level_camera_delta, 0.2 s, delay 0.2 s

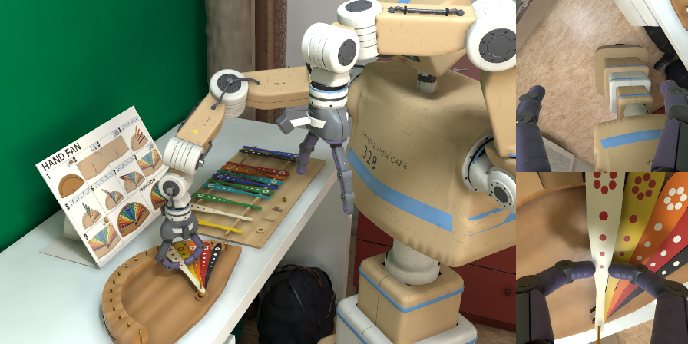R -188 920 1280, 0 100 0, 86 0 51, 12, tips 0 -15 130, 0 14 130. L 108 510 938, 0 100 0, -44 0 90, 126, tips 0 75 146, 0 -74 147. Base. Camera 1678, 0 46 89, 100 0 0

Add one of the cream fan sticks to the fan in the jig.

R500502500500500500488t500502499i500498499 L500500500500500500500 B500500500
